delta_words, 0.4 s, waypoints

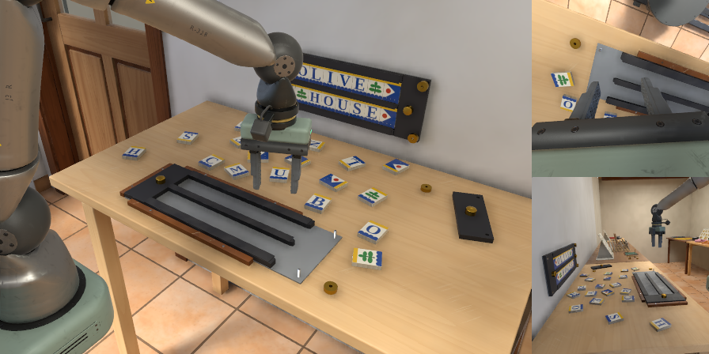R 17 451 698, 0 100 0, -98 0 20, 56. Base. Camera 1512, 0 53 85, 100 0 0

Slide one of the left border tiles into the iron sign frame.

R left 8 down 26 away 117 ccw 27
